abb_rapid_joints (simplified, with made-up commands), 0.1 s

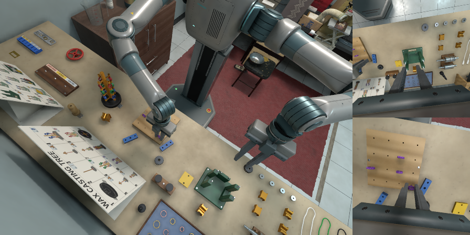R joints 85 -2 -102 71 -94 76 -105, 642 119 891, 4 1 -100, 0 100 1, 21. L joints 107 70 -96 108 -91 86 -142, 606 455 1120, 26 0 -97, 0 100 0, 35. Torso joints 759. Base. Camera 906 287 1696, -44 -18 -88, -58 81 12
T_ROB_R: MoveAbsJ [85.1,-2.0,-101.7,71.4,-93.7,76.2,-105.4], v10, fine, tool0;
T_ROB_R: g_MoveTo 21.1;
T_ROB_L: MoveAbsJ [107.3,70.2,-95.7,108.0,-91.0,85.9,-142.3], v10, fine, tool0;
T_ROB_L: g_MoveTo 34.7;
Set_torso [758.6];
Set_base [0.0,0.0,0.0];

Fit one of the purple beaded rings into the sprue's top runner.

T_ROB_R: MoveAbsJ [89.0,0.2,-99.7,75.7,-91.2,79.3,-103.9], v200, fine, tool0;
T_ROB_R: g_MoveTo 0.0;
T_ROB_L: MoveAbsJ [107.4,70.2,-95.7,108.1,-91.0,86.0,-142.2], v10, fine, tool0;
Set_base [0.0,-0.1,0.0];
